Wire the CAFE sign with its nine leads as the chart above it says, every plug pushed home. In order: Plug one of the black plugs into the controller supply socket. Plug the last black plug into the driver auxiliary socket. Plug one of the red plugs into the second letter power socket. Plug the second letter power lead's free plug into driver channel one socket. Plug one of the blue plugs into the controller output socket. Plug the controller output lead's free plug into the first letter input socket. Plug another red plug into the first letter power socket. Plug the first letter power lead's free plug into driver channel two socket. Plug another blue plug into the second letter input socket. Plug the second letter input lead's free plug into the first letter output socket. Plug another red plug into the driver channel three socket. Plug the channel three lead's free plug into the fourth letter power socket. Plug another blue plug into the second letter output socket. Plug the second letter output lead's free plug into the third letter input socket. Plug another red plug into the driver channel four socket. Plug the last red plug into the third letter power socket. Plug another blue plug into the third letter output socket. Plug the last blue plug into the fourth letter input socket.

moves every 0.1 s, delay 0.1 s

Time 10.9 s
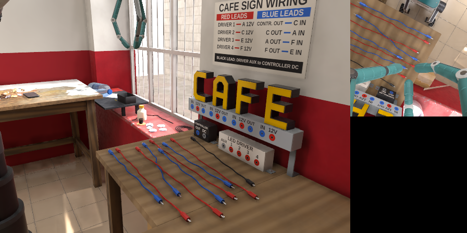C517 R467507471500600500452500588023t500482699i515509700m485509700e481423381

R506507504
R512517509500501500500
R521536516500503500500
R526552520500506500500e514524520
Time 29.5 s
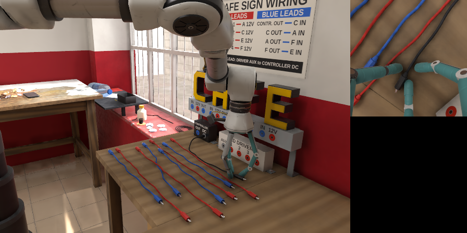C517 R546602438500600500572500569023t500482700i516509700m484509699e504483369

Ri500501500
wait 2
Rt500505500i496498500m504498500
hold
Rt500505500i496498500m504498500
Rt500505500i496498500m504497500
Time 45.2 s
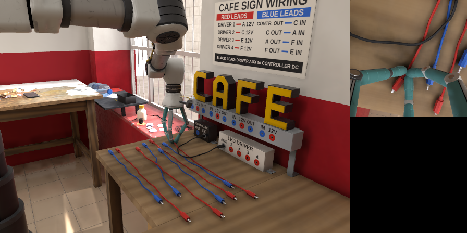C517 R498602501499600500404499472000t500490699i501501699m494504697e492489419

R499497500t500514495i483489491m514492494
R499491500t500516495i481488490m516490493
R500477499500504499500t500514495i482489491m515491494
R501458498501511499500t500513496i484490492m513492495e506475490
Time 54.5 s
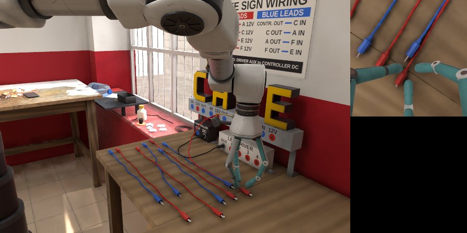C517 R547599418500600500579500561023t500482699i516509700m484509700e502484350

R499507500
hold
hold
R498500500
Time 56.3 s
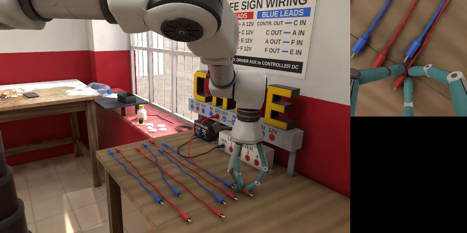C517 R548602418500600500579500561009t500486700i504502700m488507700e502485350

Ri495497500
Rt500505498i494497497m506497498
Rt500513496i486492493m515492494
Rt500520493i478487488m523487490
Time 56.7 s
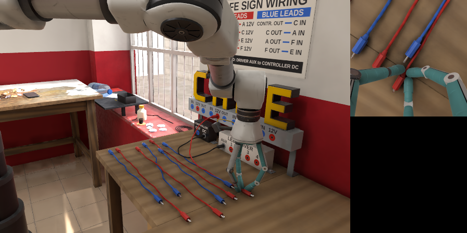C517 R547602418500600500579500561002t500488699i501501699m492505698e502485350

Rt500519493i477486487m521487490
hold
Rt500518493
hold
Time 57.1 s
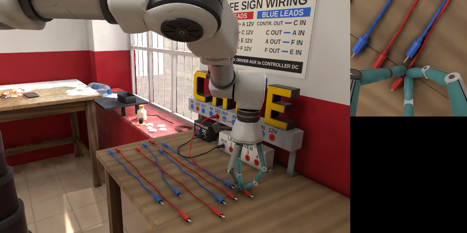C517 R547602418500600500579500561000t500490699i501501699m494504698e502485350

hold
R498493501e501497502
R497486504500499500500e500493500
R491474516500490500500t500515494i480488489m516491492e501486505
R486466529501479499500t500512496i483490492m513493495
R481468538501467498500
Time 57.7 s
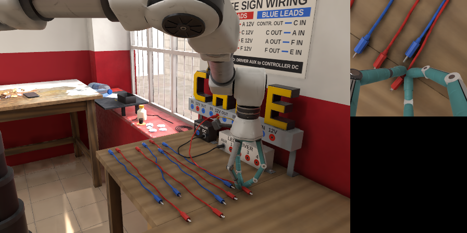C517 R546597420500600500576500565000t500489699i501501699m494504698e502481351

R481476541501460497500
R481486539500457497500
R483492538500456497500e504499523
R485495537500456497500e503498523
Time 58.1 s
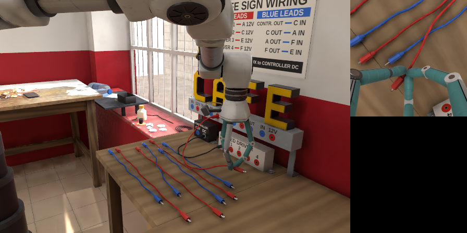C517 R541590433503600502540497591000t500489699i501501699m494504698e503479357

R486497536500455497500e503500524
R486498536500455496500e503501525
R487501536499455496500e502502526
R488504538499456496500
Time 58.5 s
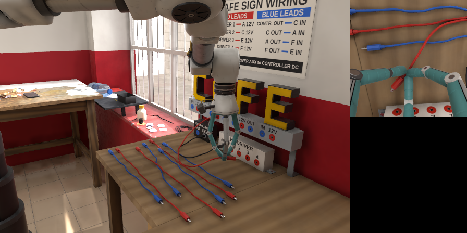C517 R537590445505600503490497599001t500489699i501501699m494504698e504478365

R490505541499457496500
R492509541499461496500
R496511539499466496500
R501513533499477497500
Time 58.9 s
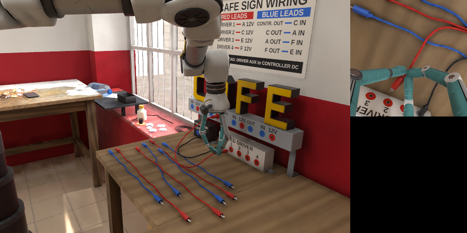C517 R534592458507600505446500584000t500489699i501501699m494504698e504481376

R505512526500487498500e498510528
R506510517
R506507510500498499500
hold
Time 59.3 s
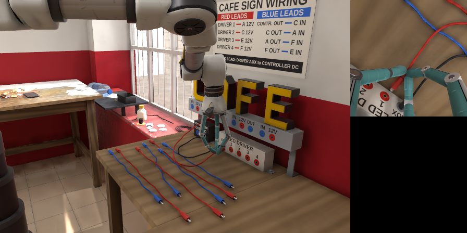C517 R536596467508599506433502574001t500489699i501501699m494504698e503484384

hold
hold
hold
R503499502501502500500
R507500504501503500500
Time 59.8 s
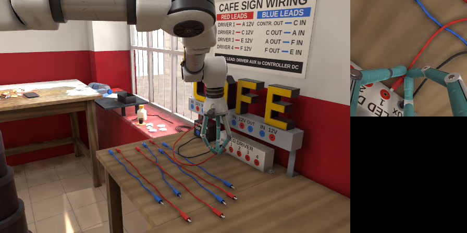C517 R537597467509599505432502574001t500489699i501501699m494504698e503484385

R508501505
R506503506
R505503506
R504503505
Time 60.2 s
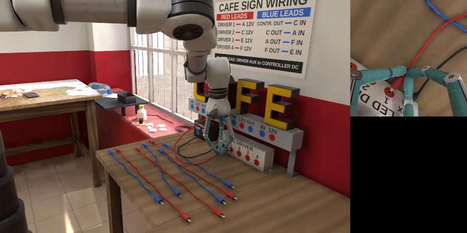C517 R539598469509599506434501575001t500489699i501501699m494504698e503486387

R504500504501500498500
R502498503
R502495502502500496500
R503494502503500496500t500514495i482489491m514491494
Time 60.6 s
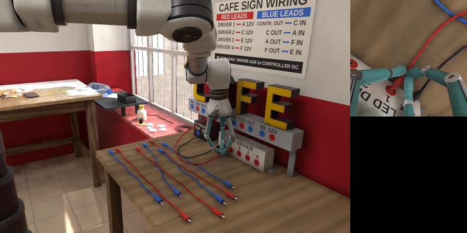C517 R541598470510599507434502575001t500489699i501502699m494504698e503486388

R502495502t500516494i480487489m517490492
Rt500518493i477486488m519489491
Ri476485487m520488490
hold
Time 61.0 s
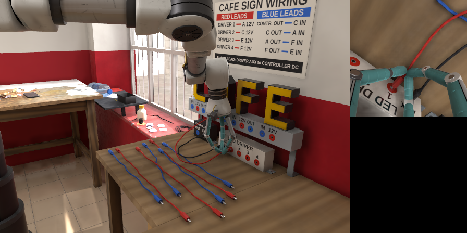C517 R541598471512599509434502575000t500490699i501501699m494503698e503486386

R502497502
hold
R503497502501500498500t500528487i466479478m531482482
R504497503502500496500t500534483i458475471m538478476
R505497503503500494500t500534483i458475470m539478475
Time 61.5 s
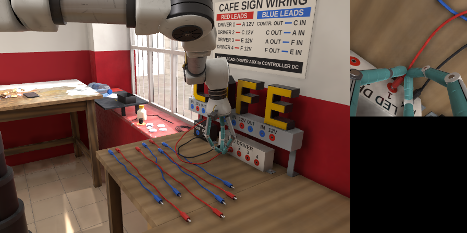C517 R541598471513599509434502575000t500490698i501501699m495503697e503486386

R506496505504500493500t500534483m538478476
R508496506504500493500
R510496507505500493500
R511496506504500494500
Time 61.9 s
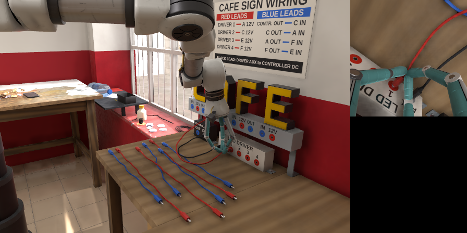C517 R542598471520597513434504575000t500490698i501502699m495503697e503486384

hold
R508495505502500497500
hold
hold
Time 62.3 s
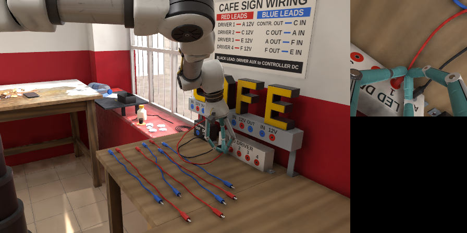C517 R543598471522597514435504576000t500491698i501502699m495503697e504487383

hold
R503495502t500530486i462477475m534480480e500495497
R498495499t500515493i481488488m517490491
R495494497500500500500t500498500i505502499m497502501
R493493496498500502500t500492502i514507501m489506503
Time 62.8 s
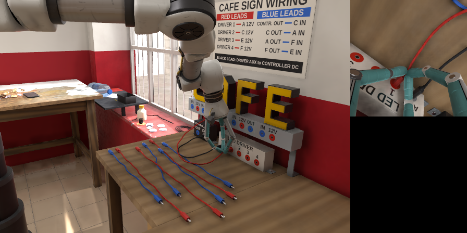C517 R542598471522596515435504576001t500490698i501502698m494504697e504485382

R489491493495500508500t500491502i517508502m489506503
R485490492492500512500i514506502m493504502
R488491494493500511500t500498500i504502500m498501500
Ri499500500
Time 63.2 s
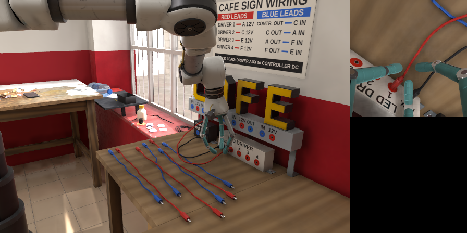C517 R539595469513599508434502575026t500481700i518510700m484509700e504483384

Rt500501500
hold
R498498500
hold
R493495497
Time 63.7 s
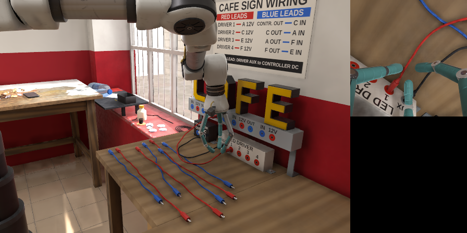C517 R538595468510599507434502575024t500482700i516509700m484509699e503483384

R485490492
R471481487500499500500e501483478
R454472482500497500500
R443467483499490500500
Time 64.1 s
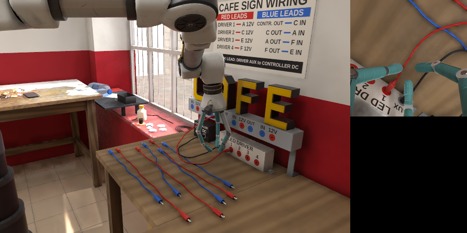C517 R532592466510599507434502575024t500482700i516509700m484509699e504478378

R440468487497479500500
R445472494495468501500e498480491
R450477500494461501500e498483501
R454481506494458501500e497483510
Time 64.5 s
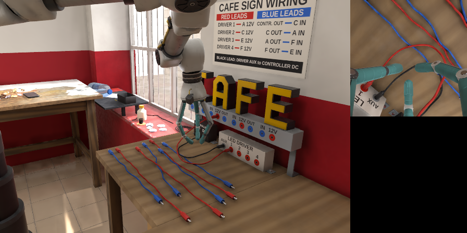C517 R514582461509599506418504557024t500482700i516509700m484509699e503471373

R457484510494457501500
R459487514495457502500
R461490518495457502500
R462494523496457502500
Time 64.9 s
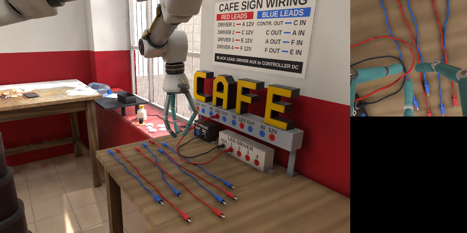C517 R501577464506600504402505517024t500482700i516509700m484509699e503468377

R463500528496457502500e496500535
R470509536497459503500
R478521543498462503500
R490532545499470502500
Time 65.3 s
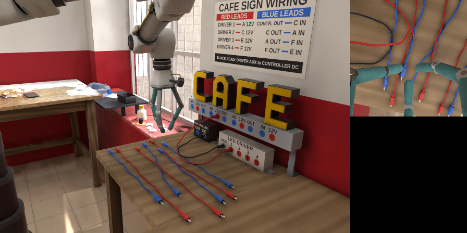C517 R489577474502600501407502464024t500482700i516509700m484509699e501469393

R502539541
R511538532500492500500
R514532523e494525523
R513522514e496517514
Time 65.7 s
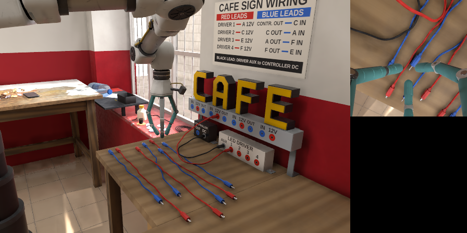C517 R489590487500600500417499445024t500482700i516509700m484509699e498479405

R509514508e497509509
R504507504e499506503
hold
hold
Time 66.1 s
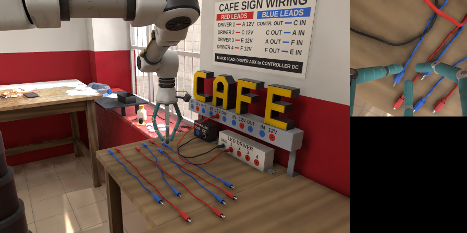C517 R493595490500600500417500445024t500482700i516509700m484509699e497482407

R499499500
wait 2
R497505502
R495511504500501500500
R494516504
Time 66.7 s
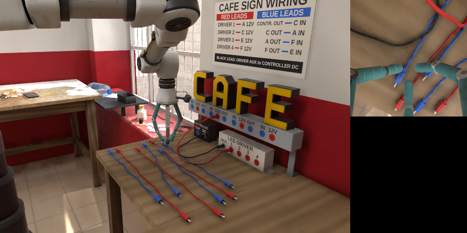C517 R492596490500600500417500445024t500482700i516509700m484509699e497483408

R496514503
R498511501
R498508500
hold
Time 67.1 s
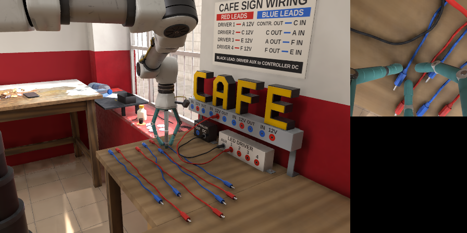C517 R491601491500600500416500445024t500482700i516509700m484509699e497486409

R499501501
R500500501
hold
R500500501
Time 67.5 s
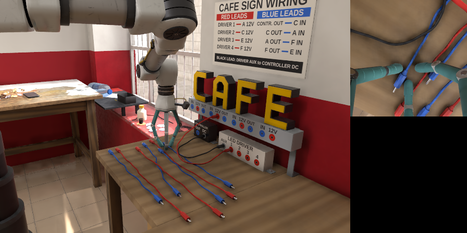C517 R492602491500600500416500445024t500482700i516510700m484509699e497486409

Ri499499500
hold
Ri499498500
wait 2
Rt500506500i496496500m504498500
hold
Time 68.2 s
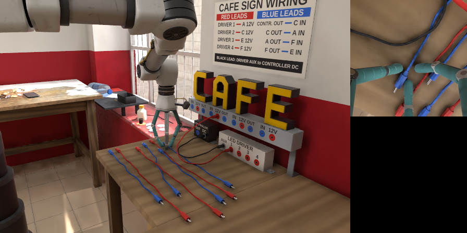C517 R492602491500600500416500445021t500483700i515509700m485509699e497486410

Rt500506500i495497500m504498500
R499500500t500506500i495498500m504497500
Rt500501500i495498500m500499500
Ri495497500
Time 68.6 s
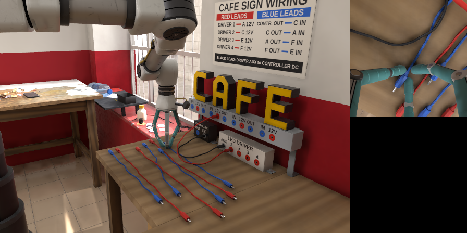C517 R492602491500600500416500445011t500489700i509505700m488508700e497486410

Ri495497499
Ri495497500
Ri495497500
Ri495497500
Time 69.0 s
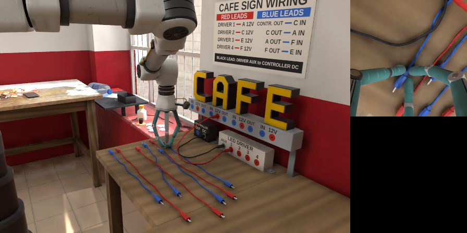C517 R492602491500600500416500445010t500487700i505504700m487507700e497486409

Ri494496499
Ri494496499
Rt500509497i490494496m510495497
Rt500516494i482489491m519489492
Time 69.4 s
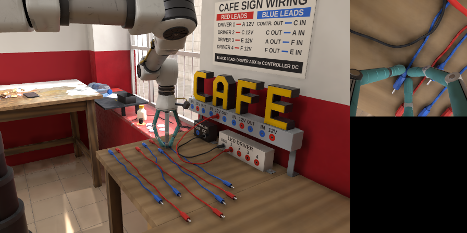C517 R492602491500600500416500445006t500488700i502502700m489506699e497486409

Rt500522491i476485486m524486489
hold
hold
Rt500518493i478487488m516490492
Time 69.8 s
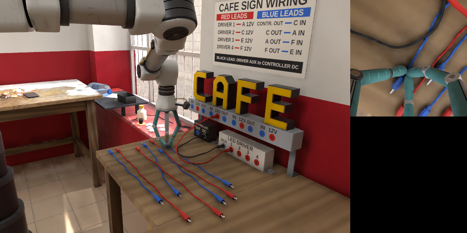C517 R492602491500600500416500445000t500490699i502502699m495504697e497486410

Rt500520492i476486487m518489491
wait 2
R499494501
R500487502500502500500
R503479507500514499500t500517493i480488489m515491493e499488501
R506475511501527498500t500514495i483490491m511493495e498486504
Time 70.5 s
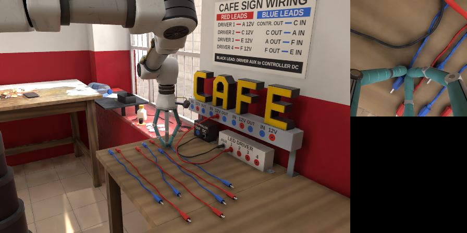C517 R492599492500600500414500448000t500490699i502502699m495504697e497485409

R509477515502537498500e497489507
R511483516502542498500e496493509
R512489516502543498500e496498508
R512493516503543498500e495499512
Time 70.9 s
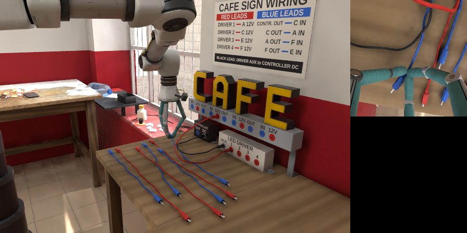C517 R496593497503600502400503490000t500490699i502502699m494504697e495481412

R511497516503543498500
R512498517504543499500
R513501516504543499500
R514503517504542499500e494509511
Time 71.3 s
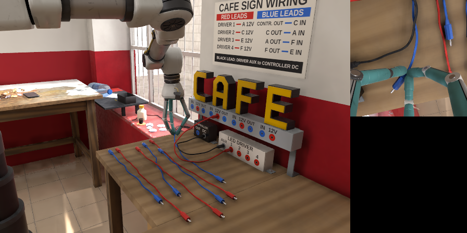C517 R500592502505600503406504533000t500490699i502502699m494504697e494482415

R514505516504539499500e493508513
R513506515504534499500e493508512
R512507513503526499500e493510512
R512508511503518499500e494511511
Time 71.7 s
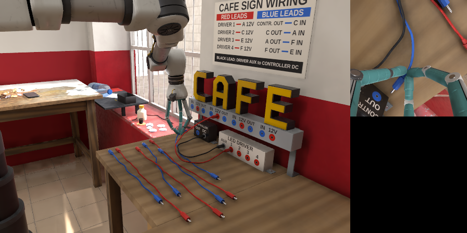C517 R506595507508600505431502572000t500490699i502502699m494504697e492485420

R509507508
R506504506
R503502503500501500500
hold
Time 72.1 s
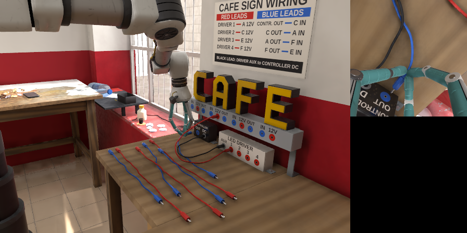C517 R509597510509599506437501578000t500490699i502502699m494504697e490487422

hold
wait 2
R503499502500501499500
R507499504
R508501505
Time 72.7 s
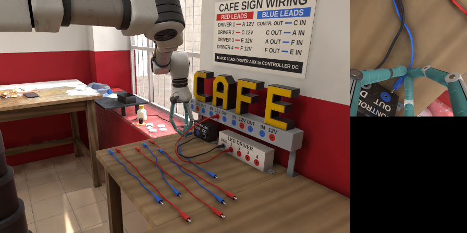C517 R509597510509599506437501578000t500490699i502502699m494504697e490487422

R507502506
R506503505
R505503505
R503501504501500499500
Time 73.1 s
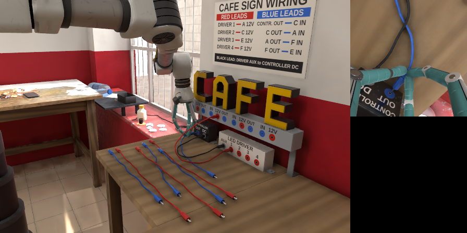C517 R512598512509599505438501578000t500490699i502502699m494504697e488490425

R501499503502500498500
R502496502503500496500
R503495502503500496500
R502495501t500515495i482489491m513492495
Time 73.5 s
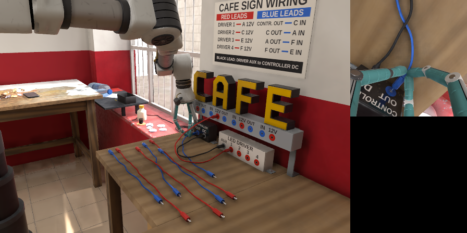C517 R513598513511599507438501578000t500490699i502502699m494504697e489490424

R502496501501500498500t500517494i479487489m515491493
Rt500519493i477486488m517489492
Rt500519492i476485487m518488491
hold
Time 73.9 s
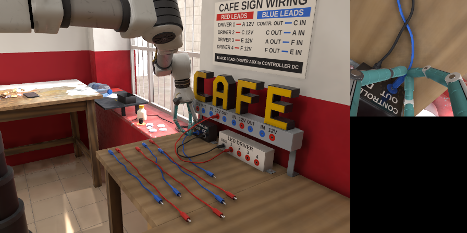C517 R514598513513599508438501578000t500491699i502502699m495504697e489489423

hold
R503498502501500498500t500528487i465479478m529482483
R504498503502500497500t500535483i458475471m537478477
R506498503503500495500t500535482i457474470
R508498504503501495500m536478477
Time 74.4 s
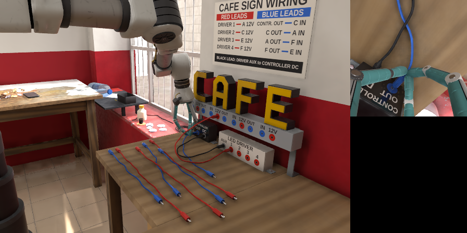C517 R514598514514599509438502578000t500491699i502502699m496503696e489489423

R508498504503501495500
R509497505503500494500
R511497506504500494500
R513497506504500494500
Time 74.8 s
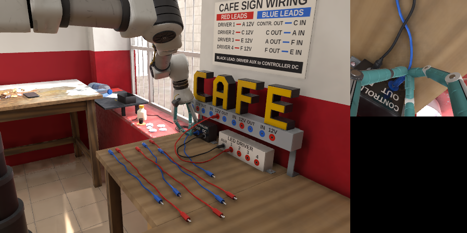C517 R515598514519597512438502578000t500491698i502502699m498503696e490489422

hold
hold
hold
hold
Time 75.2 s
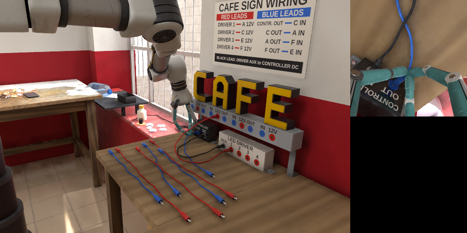C517 R515598514521597514438502578000t500491698i502502699m498503696e490489422

R508496501e501495499
R504496497
R503497497
R504498498
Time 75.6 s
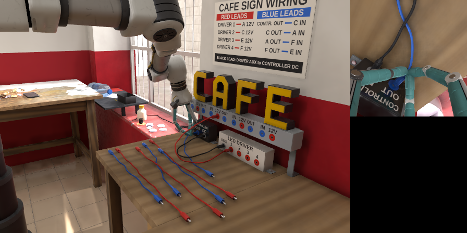C517 R515598514522597514438502578000t500491698i502502699m498504695e490488421

R506498500
R508498502
R508497504
R508496505
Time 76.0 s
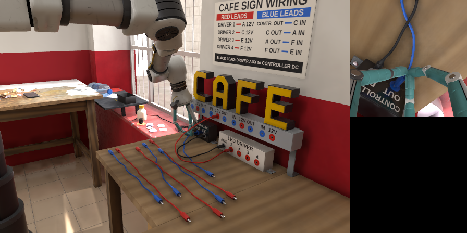C517 R515598514522596515438502578000t500491698i502502699m498504695e491487421

R510496506
R511496505
R510497504
R510496505m533478479
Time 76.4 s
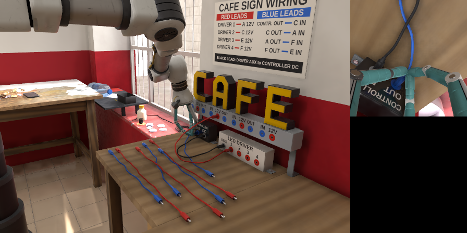C517 R516598514522596514438502578000t500491698i502502699m498503695e490488421

hold
hold
hold
R512497506
R513497507
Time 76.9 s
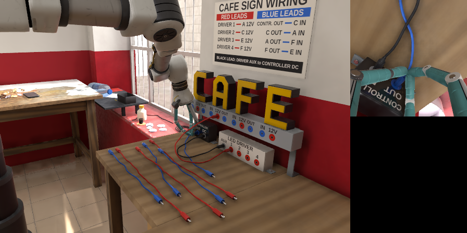C517 R516598514522597514438502578000t500491698i502502699m499504695e490488422

hold
R513497507
hold
hold
